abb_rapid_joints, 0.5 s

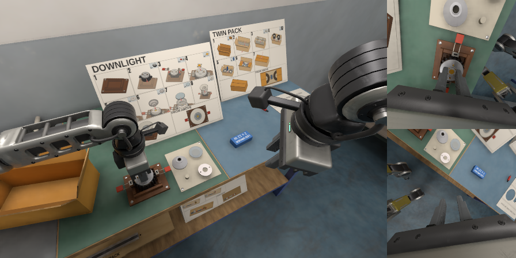R joints 76 47 -68 137 -104 99 4, 344 -129 1015, 27 9 -96, 95 -16 26, 26. L joints 51 48 -69 118 -116 94 7, 359 181 858, 0 0 -100, -84 -54 0, 18. Torso joints 431. Base. Head 6 46. Camera 120 8 1305, 69 7 -72, 11 -99 0
T_ROB_R: MoveAbsJ [75.9,46.6,-67.9,137.3,-103.8,99.0,4.3], vmax, fine, tool0;
T_ROB_R: g_MoveTo 26.1;
T_ROB_L: MoveAbsJ [51.0,48.4,-68.7,118.5,-116.3,93.6,6.9], vmax, fine, tool0;
T_ROB_L: g_MoveTo 18.1;
Set_torso [431.2];
Set_base [0.0,0.0,0.0];
Set_head [6.1,45.9];

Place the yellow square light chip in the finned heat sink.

T_ROB_L: MoveAbsJ [50.9,48.6,-68.8,118.4,-116.3,93.4,6.7], vmax, fine, tool0;
T_ROB_L: g_MoveTo 33.1;
Set_base [-0.1,0.0,0.0];
Set_head [6.0,45.9];
